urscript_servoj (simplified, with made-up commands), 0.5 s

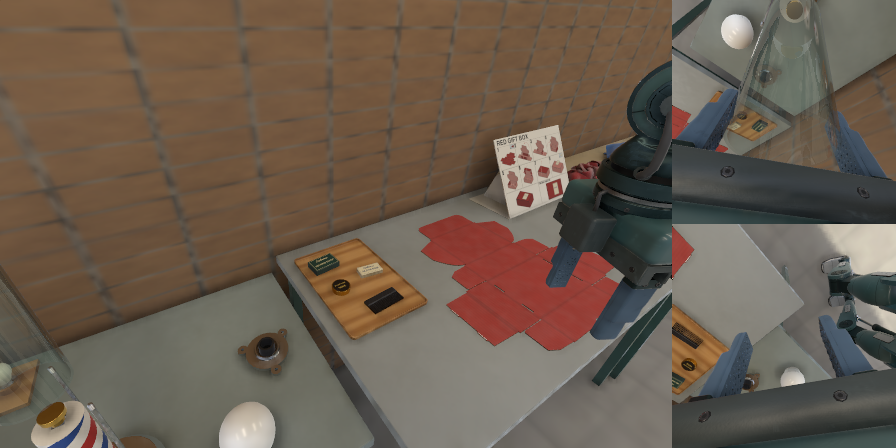R joints -2 140 5 125 -45 66 123, 330 -311 430, -1 0 -100, -100 9 1, 64. L joints 92 76 -58 113 -75 101 3, 397 329 488, 26 -21 -94, 62 79 0, 84. Torso joints 455. Base. Head -8 32. Camera 119 -12 685, 84 -12 -53, -14 -99 0
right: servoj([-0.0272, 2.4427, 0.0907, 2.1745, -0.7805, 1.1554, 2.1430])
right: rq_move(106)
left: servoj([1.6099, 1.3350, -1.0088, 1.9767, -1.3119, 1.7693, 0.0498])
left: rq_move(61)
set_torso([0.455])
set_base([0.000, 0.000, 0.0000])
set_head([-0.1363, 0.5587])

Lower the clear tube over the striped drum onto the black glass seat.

left: servoj([1.4686, 1.4338, -1.0642, 2.0818, -1.3826, 1.5848, 0.0273])
left: rq_move(72)
set_base([0.000, 0.000, 0.0005])
